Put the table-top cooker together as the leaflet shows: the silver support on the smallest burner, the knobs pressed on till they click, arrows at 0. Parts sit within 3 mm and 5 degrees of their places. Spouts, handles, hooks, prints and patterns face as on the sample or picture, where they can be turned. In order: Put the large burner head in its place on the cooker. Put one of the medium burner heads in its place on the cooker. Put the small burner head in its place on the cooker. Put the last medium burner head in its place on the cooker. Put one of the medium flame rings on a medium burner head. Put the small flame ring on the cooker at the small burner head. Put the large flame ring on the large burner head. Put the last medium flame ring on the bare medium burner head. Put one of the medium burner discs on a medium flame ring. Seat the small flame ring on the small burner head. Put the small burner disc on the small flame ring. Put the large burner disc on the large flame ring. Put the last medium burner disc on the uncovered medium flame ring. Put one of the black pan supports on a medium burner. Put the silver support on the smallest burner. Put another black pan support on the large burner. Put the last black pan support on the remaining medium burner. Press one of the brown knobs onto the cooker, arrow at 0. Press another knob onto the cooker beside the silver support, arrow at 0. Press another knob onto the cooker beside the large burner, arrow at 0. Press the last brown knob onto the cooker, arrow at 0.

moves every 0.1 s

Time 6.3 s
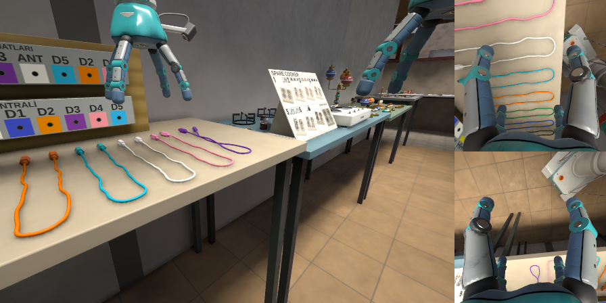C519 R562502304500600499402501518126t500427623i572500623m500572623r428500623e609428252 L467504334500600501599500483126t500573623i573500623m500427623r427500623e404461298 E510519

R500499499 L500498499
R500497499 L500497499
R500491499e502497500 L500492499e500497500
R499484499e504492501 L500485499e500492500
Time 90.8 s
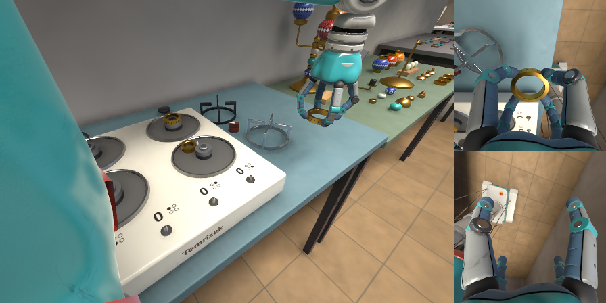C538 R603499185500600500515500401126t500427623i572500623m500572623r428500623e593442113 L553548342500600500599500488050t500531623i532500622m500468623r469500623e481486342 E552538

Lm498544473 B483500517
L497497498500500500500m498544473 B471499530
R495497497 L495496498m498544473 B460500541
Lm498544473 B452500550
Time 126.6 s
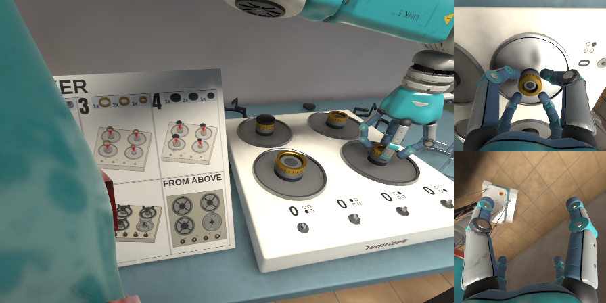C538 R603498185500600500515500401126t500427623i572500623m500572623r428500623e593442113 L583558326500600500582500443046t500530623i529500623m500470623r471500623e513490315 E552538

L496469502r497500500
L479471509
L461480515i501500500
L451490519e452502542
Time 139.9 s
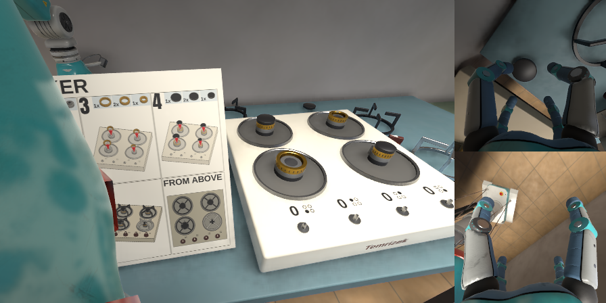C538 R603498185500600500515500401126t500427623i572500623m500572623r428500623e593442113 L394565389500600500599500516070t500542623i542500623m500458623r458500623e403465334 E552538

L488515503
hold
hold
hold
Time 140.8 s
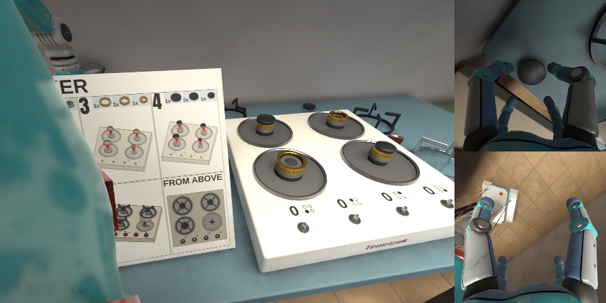C538 R603498185500600500515500401126t500427623i572500623m500572623r428500623e593442113 L391569390500600500598500517070t500542623i542500623m500458623r458500623e403471334 E552538

hold
L499499500
hold
L500503499
L502509498
L502516498
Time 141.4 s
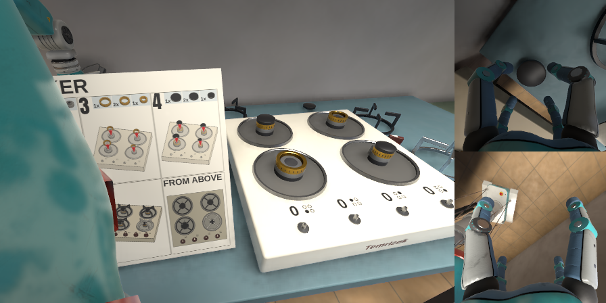C538 R603498185500600500515500401126t500427623i572500623m500572623r428500623e593442113 L391571389500600500598500517070t500542623i542500623m500458623r458500623e403472334 E552538

L501522499
L500522500t500497499i495500499m500505499r505500499
L499516500t500488498i483500497m500517497r517500497
L499508500t500495499i493500499m500507499r507500499
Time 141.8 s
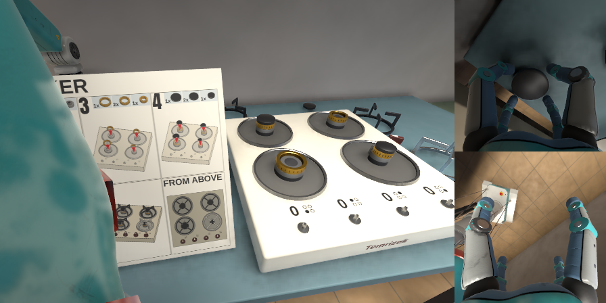C538 R603498185500600500515500401126t500427623i572500623m500572623r428500623e593442113 L391580389500600500598500518061t500538622i536500622m500464622r463500622e405481335 E552538

Lt500501501i503500501m500497501r497500501
Lt500505501i507500501m500493501r494500501
Lt500498501i502500501m500498501r498500501
Lt500494500m500499500
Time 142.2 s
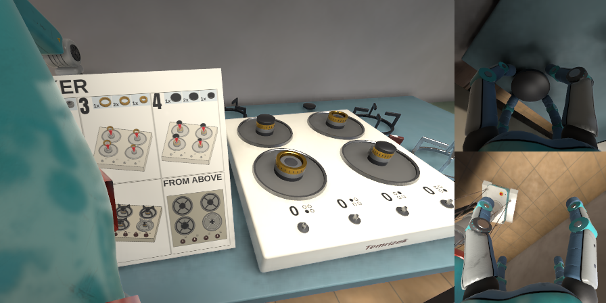C538 R603498185500600500515500401126t500427623i572500623m500572623r428500623e593442113 L391580389500600500598500517063t500538623i537500623m500462623r462500623e405482335 E552538

Lt500494499i491500499m500510499r509500499
Lt500480493i469500489m500531489r531500489
Lt500469485i455500474m500546474r546500474
Lt500466481i454500469m500546469r546500469
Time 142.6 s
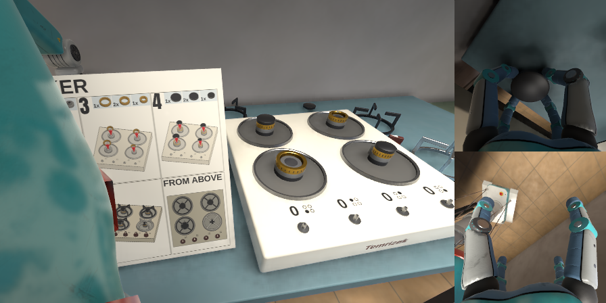C538 R603498185500600500515500401126t500427623i572500623m500572623r428500623e593442113 L391581389500600500598500517051t500532622i532500622m500467622r468500622e405482335 E552538

Li455500470r545500470
L500499500t500468482
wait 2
L501482500e499481502
L503466499
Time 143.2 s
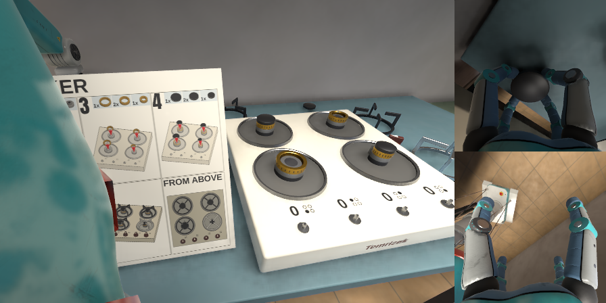C538 R603498185500600500515500401126t500427623i572500623m500572623r428500623e593442113 L392578389500600500598500517050t500531622i531500622m500467622r468500622e405479335 E552538

L515458496
L530462491500499499500
L541470489
L547479487
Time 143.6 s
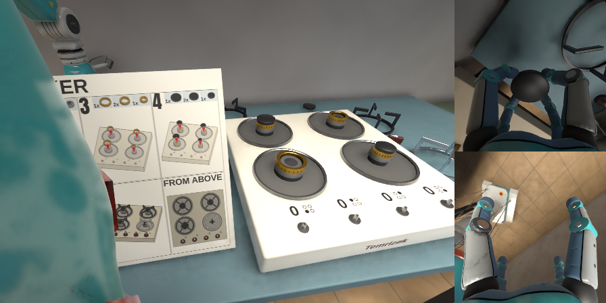C538 R603498185500600500515500401126t500427623i572500623m500572623r428500623e593442113 L403563386500600500598500518050t500531622i531500622m500467622r468500622e404459334 E552538

L550486486
L551489486
L552491486
L551491486
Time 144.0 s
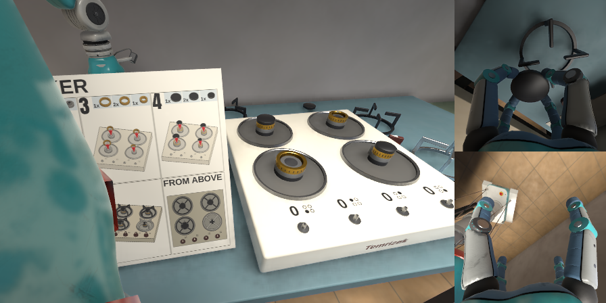C538 R603498185500600500515500401126t500427623i572500623m500572623r428500623e593442113 L426558380500600500598500518050t500531622i531500622m500467622r468500622e405453333 E552538

L551492485
L552492485
L552492486
L551493486
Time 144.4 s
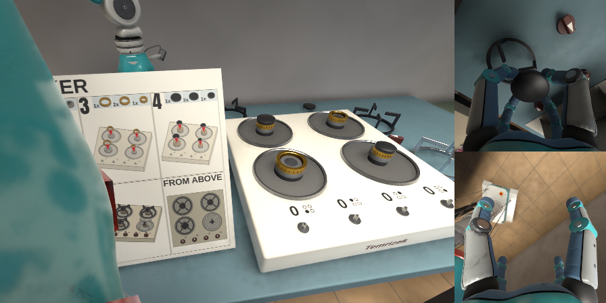C538 R603498185500600500515500401126t500427623i572500623m500572623r428500623e593442113 L448555374500600500598500518050t500531622i531500622m500467622r468500622e408455335 E552538

L551493485
L551492485
L551492486
L552492486
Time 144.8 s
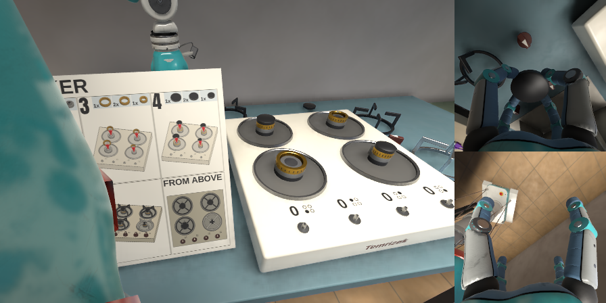C538 R603498185500600500515500401126t500427623i572500623m500572623r428500623e593442113 L471552367500600501598500518050t500531622i531500622m500467622r468500622e414463340 E552538

L552492485e528521514
L551493485e532518514
L551493485e533521512
L551494485e538520511
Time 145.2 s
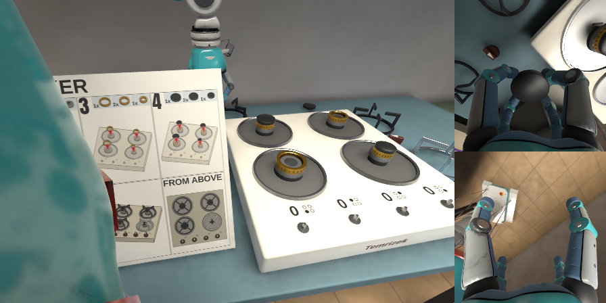C538 R603498185500600500515500401126t500427623i572500623m500572623r428500623e593442113 L494549361500600500598500518050t500531622i531500622m500467622r468500622e427472346 E552538

L550495485e541519509
L550496484500501500500
L547497477
L542498469
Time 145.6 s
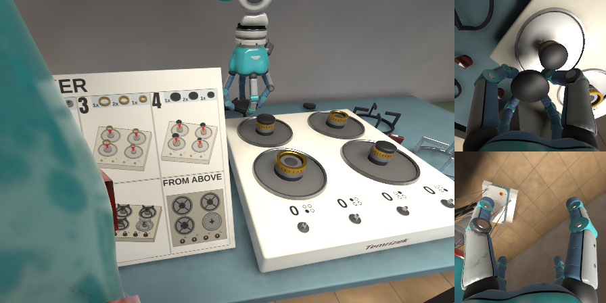C538 R603498185500600500515500401126t500427623i572500623m500572623r428500623e593442113 L516548353500600500598500518050t500531622i531500622m500467622r468500622e445480349 E552538

L533498460
L524499453
L519501450
L517502450i456501470r545501470
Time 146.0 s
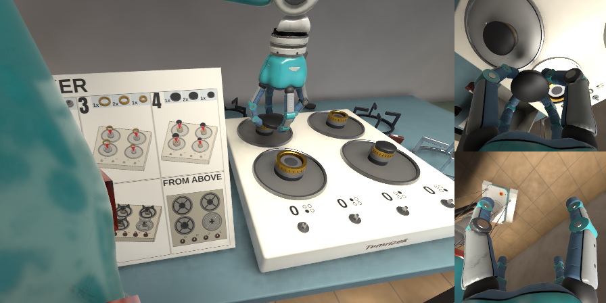C538 R603498185500600500515500401126t500427623i572500623m500572623r428500623e593442113 L528548333500600500598500518050t500531622i531500622m500467622r468500622e458485348 E552538

L515504455i456501470r545501470
L512504463i456501470r545501470
L506502479i456501470r545501470
L502499493i456501471r545501470
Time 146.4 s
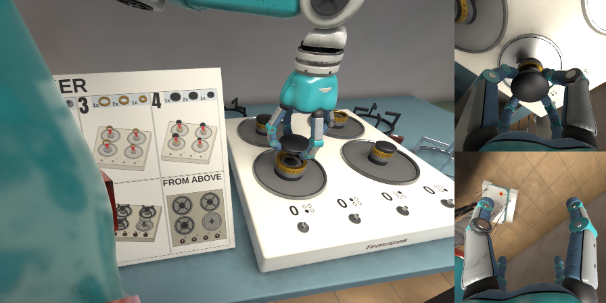C538 R603498185500600500515500401126t500427623i572500623m500572623r428500623e593442113 L534550318500600500598500518050t500531622i531500622m500467622r468500622e467490346 E552538

Li456501471r545501470
Li456501470r545501470
L499500500i456501470r545501470
L499505500i456502470r545502470
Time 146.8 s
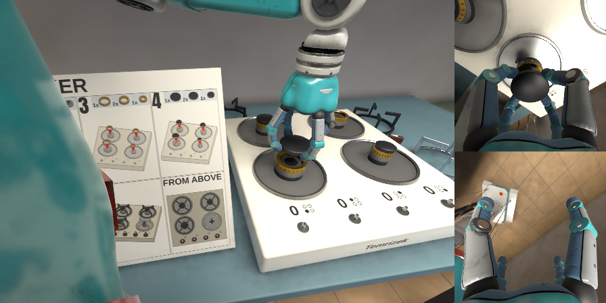C538 R603498185500600500515500401126t500427623i572500623m500572623r428500623e593442113 L534551318500600500598500518050t500531622i531500622m500467622r468500622e467490346 E552538

L498511500i456502471r545502470
L499511500i456502471r545502470
L499508500i456502470r545502470
L499505500i456502470r545502470
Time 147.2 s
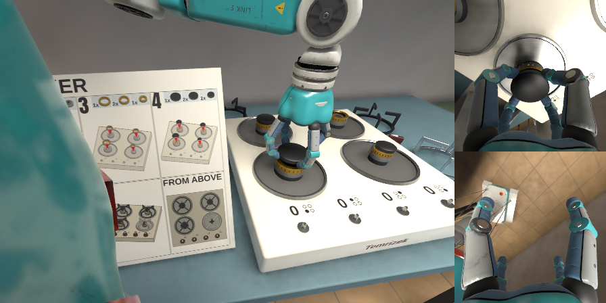C538 R603498185500600500515500401126t500427623i572500623m500572623r428500623e593442113 L533556318500600500598500518050t500531622i531500622m500467622r468500622e467492345 E552538

L499504499i456502470r545502470
L500504499i456502470r545502470
L500503500i456502470r545502470
L500501500i456502470r545502470
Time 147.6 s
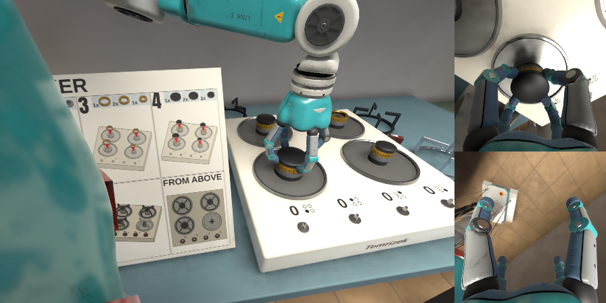C538 R603498185500600500515500401126t500427623i572500623m500572623r428500623e593442113 L534558318500600500598500518050t500531622i531500622m500467622r468500622e467493344 E552538

Li456502470r545502470
Li456502470r545502470
L499499500t500468483i456502471r545502470
Li456502471r545502470
Li456502470r545502470
Lt500483493i474501489m500527489r527501489
Lt500500499i499500500m500501500r501500500
Lt500501500i501500500m500499500r499500500
Lt500502500i502500500m500498500r498500500
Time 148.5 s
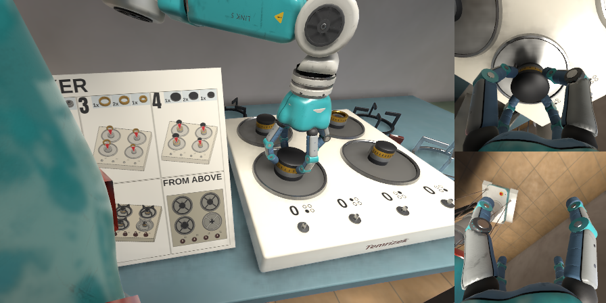C538 R603498185500600500515500401126t500427623i572500623m500572623r428500623e593442113 L534558318500600500598500518055t500533622i534500622m500465623r466500623e467493344 E552538

Lt500502500i502500500m500498500r498500500
hold
Lt500501500i501500500m500499500r499500500
Li502500500m500499500r498500500
L499490500t500505501i506500500m500495500r495500500
L499473501t500506501r495500500
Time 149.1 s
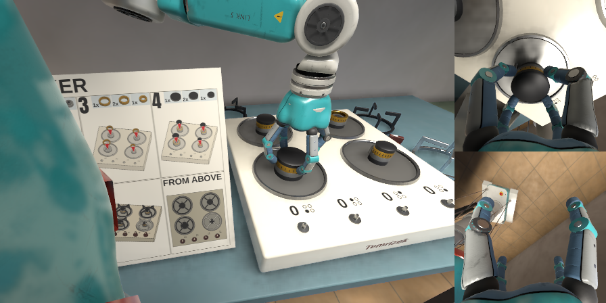C538 R603498185500600500515500401126t500427623i572500623m500572623r428500623e593442113 L533557318500600500598500518060t500536622i537500622m500463623r463500623e467493345 E552538

L496467513i505500501
L489475531
L483485545
L480493551t500501500
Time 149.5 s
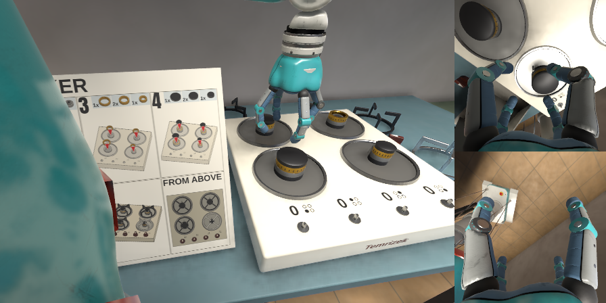C538 R603498185500600500515500401126t500427623i572500623m500572623r428500623e593442113 L529546330500600500598500518068t500541623i542500623m500459623r459500623e459485348 E552538

L476497550
L471498545
L464498540
L458498535
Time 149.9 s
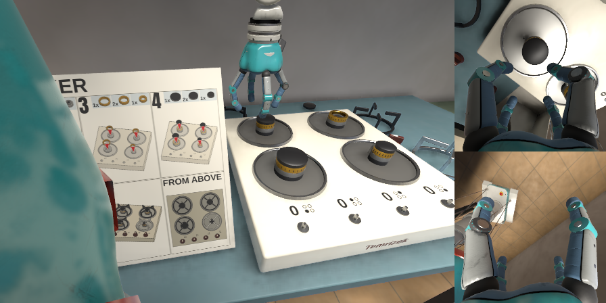C538 R603498185500600500515500401126t500427623i572500623m500572623r428500623e593442113 L517545351500600500598500518069t500541623i542500623m500459623r459500623e445479349 E552538

L454498529
L451498524
L448498520
L448498518
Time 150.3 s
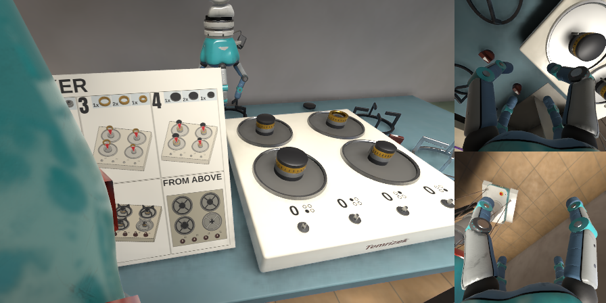C538 R603498185500600500515500401126t500427623i572500623m500572623r428500623e593442113 L495545362500600500598500518069t500542623i542500623m500459623r459500623e427471346 E552538

L451498516
L456498514
L469499510
L486499504
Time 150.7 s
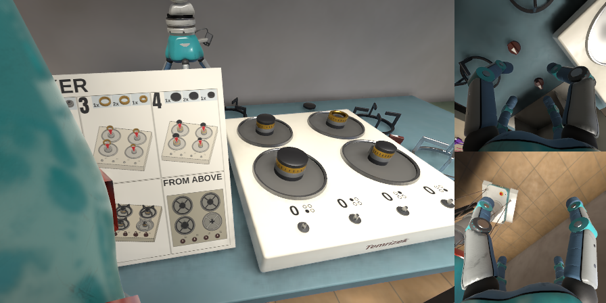C538 R603498185500600500515500401126t500427623i572500623m500572623r428500623e593442113 L477545368500600500598500517069t500542623i542500623m500459623r459500623e416463341 E552538

hold
hold
hold
hold
hold
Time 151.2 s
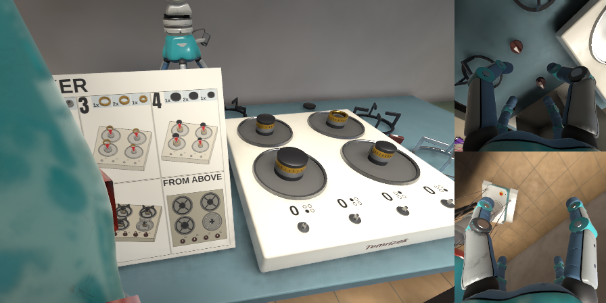C538 R603498185500600500515500401126t500427623i572500623m500572623r428500623e593442113 L476545369500600500598500518069t500542623i542500623m500459623r459500623e416463341 E552538

hold
L500499499
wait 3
B497500496
B485500484
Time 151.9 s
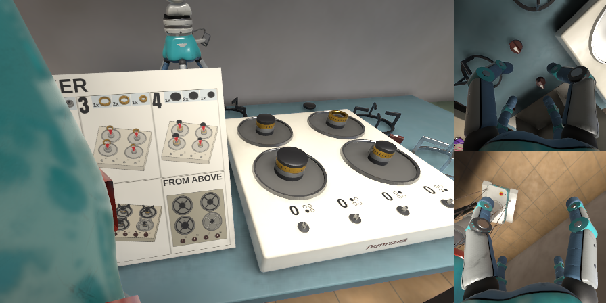C538 R603498185500600500515500401126t500427623i572500623m500572623r428500623e593442113 L476545368500600500598500518069t500542623i542500623m500459623r459500623e415463341 E552538

B470501467
L496497496 B458501455
R495497495 L497497497 B450499447
B447499440
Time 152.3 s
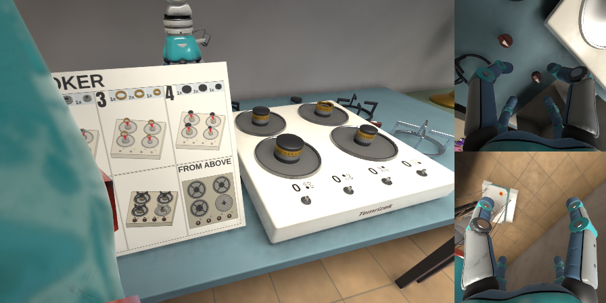C538 R603498185500600500515500401126t500427623i572500623m500572623r428500623e593442113 L477545368500600500598500518069t500542623i542500623m500459623r459500623e416463342 E552538

B451499436
B461498442
B474497455
hold
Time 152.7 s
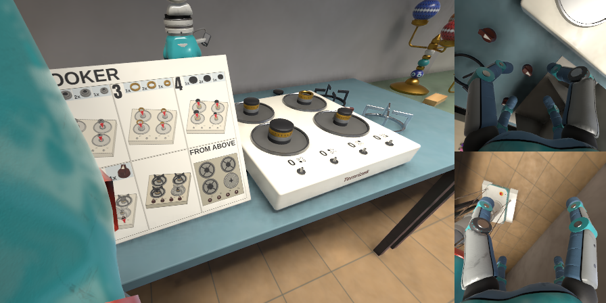C538 R603498185500600501515501401126t500427623i572500623m500572623r428500623e594442113 L477545368500600500598500518069t500542623i542500623m500459623r459500623e417463342 E552538

R503500503 B503498482
L501500502 B514499490
L499500502 B523499494
R501499501 B531499497
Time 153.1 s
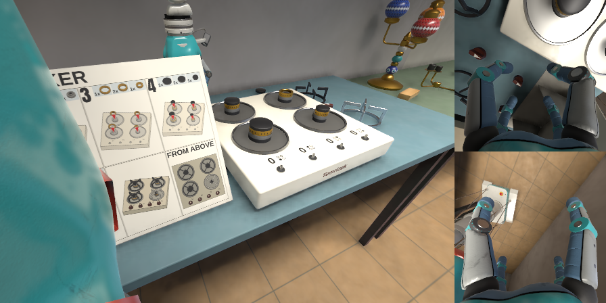C538 R603498185500600500515500401126t500427623i572500623m500572623r428500623e594442113 L476545369500600500598500518069t500542623i542500623m500459623r459500623e416463341 E552538

B540499498
L501500500 B548500495
B554500491
B559500486
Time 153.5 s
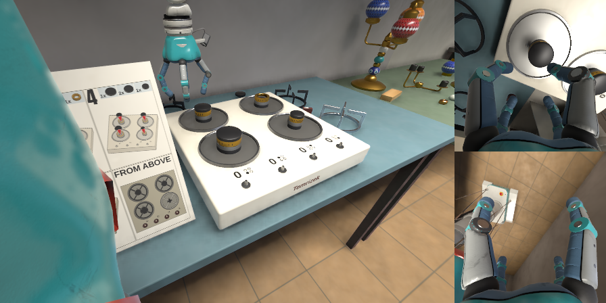C538 R603498185500600500515500401126t500427623i572500623m500572623r428500623e593442113 L476545368500600500598500518069t500542623i542500623m500459623r459500623e416463341 E552538

B563499484
B566499483
B568499484
B568499484
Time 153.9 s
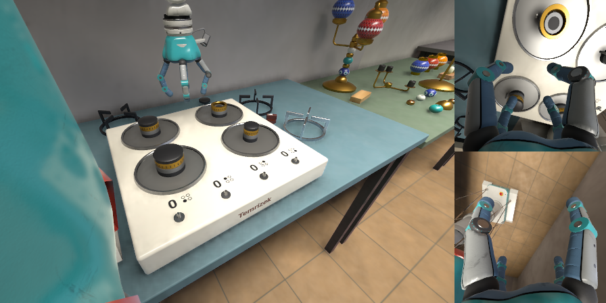C538 R603498185500600500515500401126t500427623i572500623m500572623r428500623e593442113 L476545368500600500598500518069t500542623i542500623m500459623r459500623e416463341 E552538

B566498484
B564498487
B560498492
B554498494
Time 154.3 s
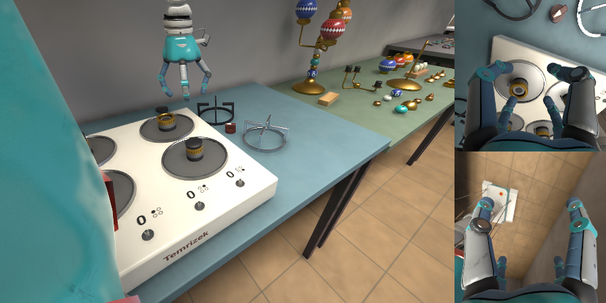C538 R603498185500600500515500401126t500427623i572500623m500572623r428500623e593442113 L476545368500600500598500518069t500542623i542500623m500459623r459500623e415463341 E552538

B548497495
B541497498
B533497504
B525496507
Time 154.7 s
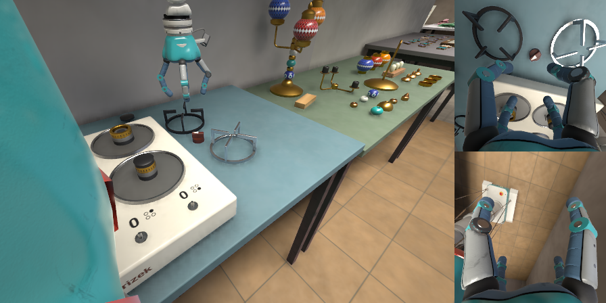C538 R603498185500600500515500401126t500427623i572500623m500572623r428500623e593442113 L476545368500600500598500518069t500542623i542500623m500459623r459500623e415462341 E552538

B516496509
hold
hold
hold
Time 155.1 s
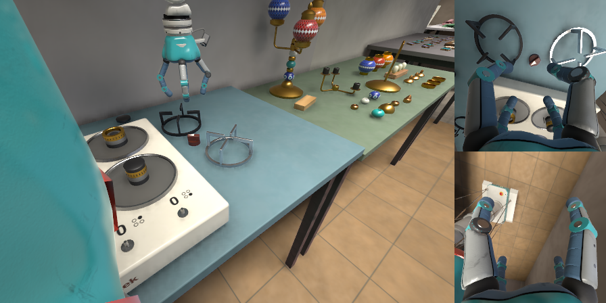C538 R603498185500600500515500401126t500427623i572500623m500572623r428500623e593442113 L476545368500600500598500518069t500542623i542500623m500459623r459500623e415462341 E552538

hold
hold
hold
hold
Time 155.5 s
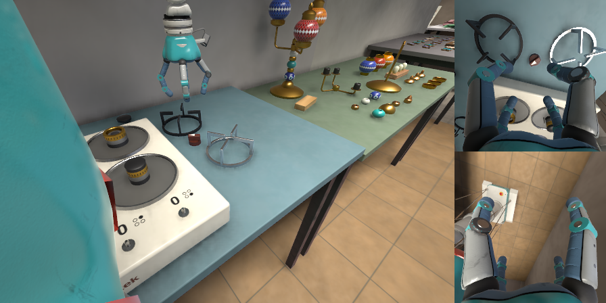C538 R603498185500600500515500401126t500427623i572500623m500572623r428500623e593442113 L476545368500600500598500518069t500542623i542500623m500459623r459500623e415463341 E552538

hold
hold
hold
L485503507t500499500i498500499m500501500r501500500 B500500500
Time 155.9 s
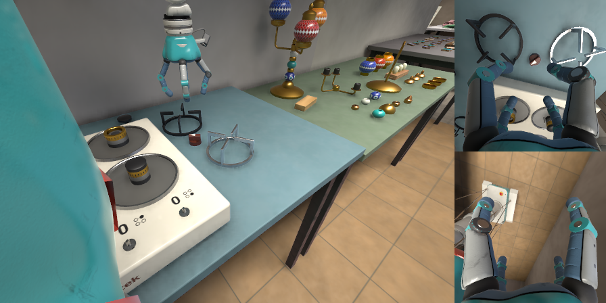C538 R603498185500600500515500401126t500427623i572500623m500572623r428500623e593442113 L476545368500600500598500518069t500542623i542500623m500459623r459500623e416463341 E552538

L470506514t500489499i484500497m500515498r515500498
L460509518t500497500i497500500m500503500r503500500
L455511520t500490499i486500498m500514498r514500498
L453511522t500502501i503500501m500496501r496500501
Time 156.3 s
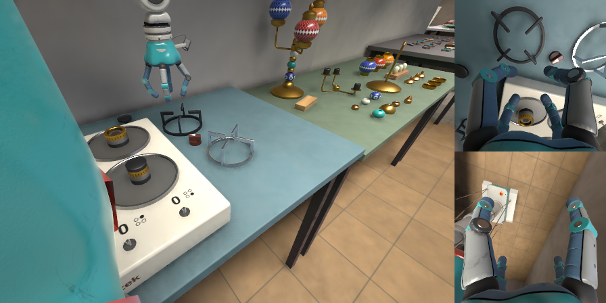C538 R603498185500600500515500401126t500427623i572500623m500572623r428500623e593442113 L460549376500600500598500517054t500535622i533500622m500467622r467500622e411459338 E552538

L453511522m500496501r496500501
L454512522
L454513522
L455515521
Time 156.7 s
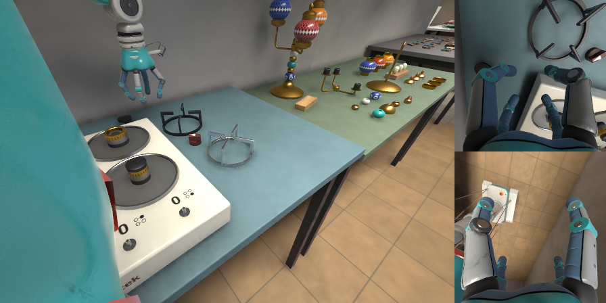C538 R603498185500600500515500401126t500427623i572500623m500572623r428500623e593442113 L440555386500600500598500518060t500537623i536500623m500464623r464500623e408459337 E552538

L456517520
L457520520
L458521520
L462520517
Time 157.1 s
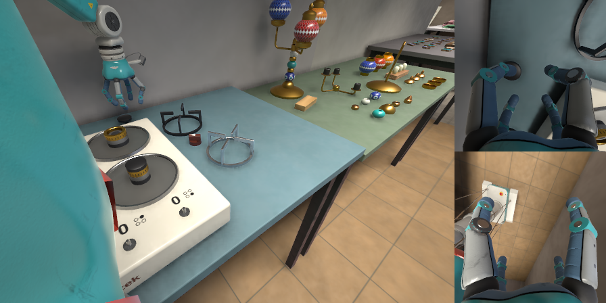C538 R603498185500600500515500401126t500427623i572500623m500572623r428500623e593442113 L421564395500600500598500518060t500537623i536500623m500464623r464500623e408469337 E552538

L469517514
L483509508
hold
L499499500
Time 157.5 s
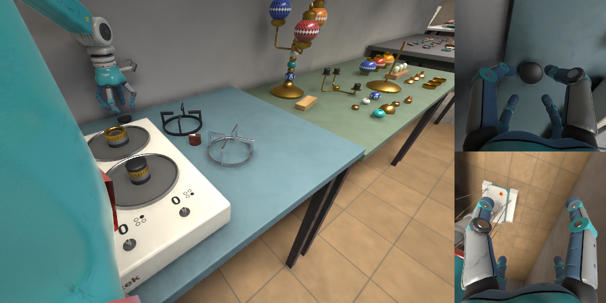C538 R603498185500600500515500401126t500427623i572500623m500572623r428500623e593442113 L413569399501600500598499517060t500537623i536500623m500463623r464500623e409477338 E552538

hold
L500500500
L501505499
L501512499
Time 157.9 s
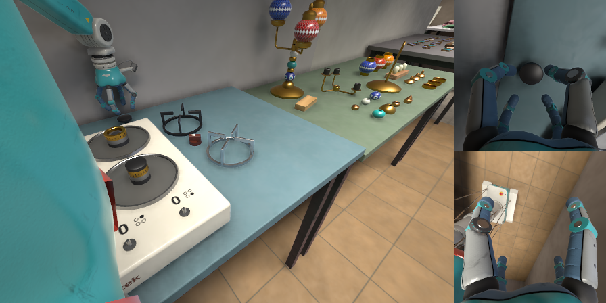C538 R603498185500600500515500401126t500427623i572500623m500572623r428500623e593442113 L413570399500600500598500517060t500537623i536500623m500463623r464500623e410478338 E552538

L501519499
L500521499t500499500
L500517499t500493498i491500498m500510498r510500498
L500511500t500497500i498500500m500502500r502500500
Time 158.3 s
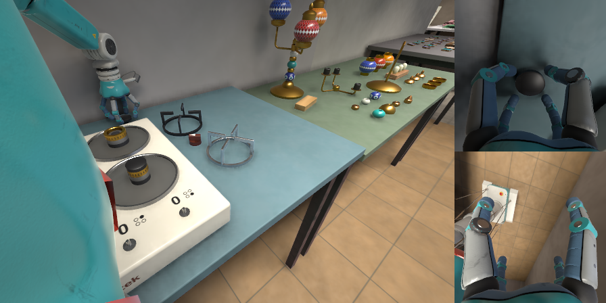C538 R603498185500600500515500401126t500427623i572500623m500572623r428500623e593442113 L413579399500600500598500518056t500535623i535500623m500465623r465500623e412485338 E552538

L500505500t500491498i488500497m500513497r513500497
Lt500501501i502500501m500498501r498500501
Lt500498501i499500501m500501501r501500501
Lt500496499i494500499m500506499r506500499
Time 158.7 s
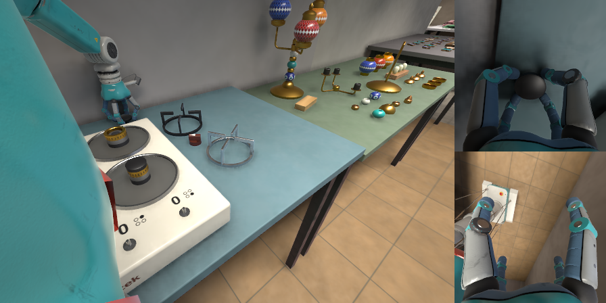C538 R603498185500600500515500401126t500427623i572500623m500572623r428500623e593442113 L413580399500600500598500517048t500531623i531500622m500470623r469500623e413487338 E552538

Lt500481492i473500488m500528488r528500488
Lt500469483i459500474m500542473r542500473
Lt500467480i457500469m500543468r543500468
hold
